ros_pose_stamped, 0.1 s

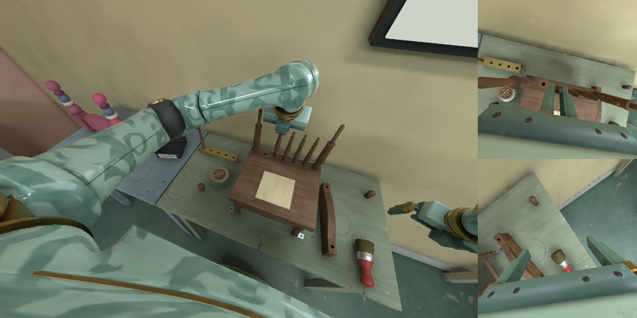R 428 -386 192, 32 -12 -94, -37 -93 -1, 110. L 547 36 304, 42 0 -91, -1 -100 -1, 11. Base. Head 21 52. Camera 136 27 648, 58 22 -79, 36 -93 0
right_pose: {position: {x: 0.4280, y: -0.3861, z: 0.1920}, orientation: {x: 0.967, y: -0.187, z: 0.170, w: 0.030}}
right_gripper: {position: 0.1100}
left_pose: {position: {x: 0.5467, y: 0.0365, z: 0.3045}, orientation: {x: -0.977, y: 0.004, z: -0.213, w: 0.002}}
left_gripper: {position: 0.0108}
base: {forward: 0.0000, left: 0.0000, turn_left: 0.000}
head: {pan: 0.366, tilt: 0.904}

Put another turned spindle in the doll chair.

right_pose: {position: {x: 0.4282, y: -0.3860, z: 0.1918}, orientation: {x: 0.967, y: -0.187, z: 0.170, w: 0.030}}
left_pose: {position: {x: 0.5471, y: 0.0363, z: 0.2968}, orientation: {x: -0.977, y: 0.004, z: -0.213, w: 0.003}}
left_gripper: {position: 0.0000}
base: {forward: 0.0000, left: 0.0001, turn_left: 0.000}
